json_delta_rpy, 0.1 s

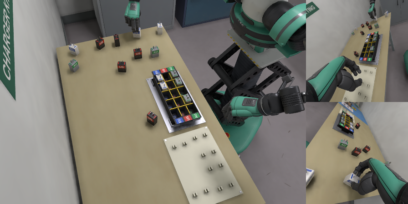R 475 -393 865, 1 2 -100, 52 86 2, 22, tips 15 28 124, 24 65 125, 6 65 125, -10 40 63, -21 39 56. L 402 371 1004, 3 -3 -100, -62 78 -5, 13, tips 15 -33 124, 24 -61 126, 6 -61 125, -10 -41 66, -22 -39 60. Base. Camera 857 701 1751, -24 -54 -80, -92 40 0

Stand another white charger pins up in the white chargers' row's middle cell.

{"right": {"position": {"x": 1.1, "y": 13.9, "z": 14.8}, "rotation": {"roll": 0.0, "pitch": 0.0, "yaw": -2.2}, "grip": 0.07}}
